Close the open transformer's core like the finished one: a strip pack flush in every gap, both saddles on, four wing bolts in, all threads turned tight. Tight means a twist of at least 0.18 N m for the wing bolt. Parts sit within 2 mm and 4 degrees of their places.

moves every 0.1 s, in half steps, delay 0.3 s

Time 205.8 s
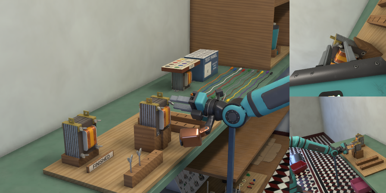C518 R522619594414499551538566564034

hold
hold
hold
R503498501500500500495
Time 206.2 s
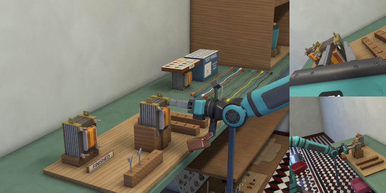C518 R522619594414500551549527583034

hold
R503498501500500500467
hold
hold
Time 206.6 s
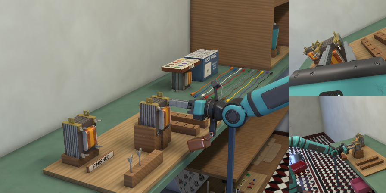C518 R522619594414500551549525583033

hold
hold
R502498499475500517500
R502498499437500538500
